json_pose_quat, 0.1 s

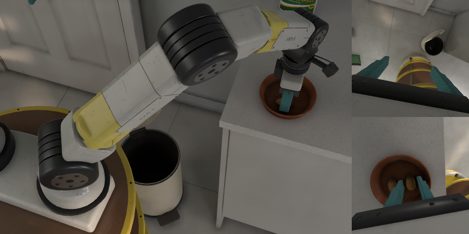R 476 -550 939, 0 0 -100, -100 -5 0, 36. L 468 211 1105, 0 0 -100, 0 -100 0, 110. Camera -260 -567 1936, 50 23 -84, 35 -94 -5
{"right": {"position": [0.476, -0.550, 0.939], "rotation": [0.001, -0.726, 0.688, 0.000], "gripper": 0.036}, "left": {"position": [0.468, 0.211, 1.105], "rotation": [0.001, -1.000, 0.000, 0.001], "gripper": 0.110}}

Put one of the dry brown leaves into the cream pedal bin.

{"right": {"position": [0.476, -0.550, 0.933], "rotation": [0.001, -0.726, 0.688, -0.001]}, "left": {"rotation": [0.000, -1.000, 0.000, 0.001]}}
